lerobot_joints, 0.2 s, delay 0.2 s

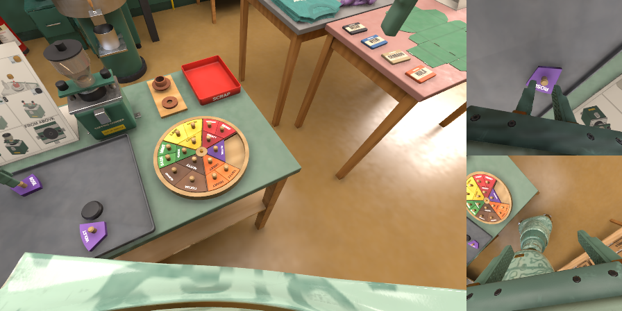R joints 134 46 -92 110 -103 132 -160, 362 -197 1285, 0 0 -100, 0 -100 0, 110. L joints -3 63 11 77 96 -103 -15, 329 624 868, 1 -1 -100, 51 86 -1, 28. Torso joints 375. Base. Camera 122 5 1397, 53 4 -85, 8 -100 0
{"right_j1.pos": 134.4, "right_j2.pos": 45.6, "right_j3.pos": -91.7, "right_j4.pos": 109.9, "right_j5.pos": -102.8, "right_j6.pos": 132.0, "right_j7.pos": -159.8, "right_grip.pos": 100, "left_j1.pos": -3.4, "left_j2.pos": 62.7, "left_j3.pos": 11.0, "left_j4.pos": 77.2, "left_j5.pos": 96.3, "left_j6.pos": -102.7, "left_j7.pos": -15.5, "left_grip.pos": 26, "t1.pos": 374.6, "forward.pos": 0.0, "left.pos": 0.0, "turn_left.pos": 0.0}

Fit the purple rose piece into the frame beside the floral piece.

{"right_j1.pos": 134.4, "right_j2.pos": 45.6, "right_j3.pos": -91.7, "right_j4.pos": 109.9, "right_j5.pos": -102.8, "right_j6.pos": 132.0, "right_j7.pos": -159.8, "right_grip.pos": 100, "left_j1.pos": -2.2, "left_j2.pos": 61.9, "left_j3.pos": 9.9, "left_j4.pos": 76.1, "left_j5.pos": 95.2, "left_j6.pos": -102.0, "left_j7.pos": -16.4, "left_grip.pos": 26, "t1.pos": 374.6, "forward.pos": -0.1, "left.pos": 0.0, "turn_left.pos": 0.0}
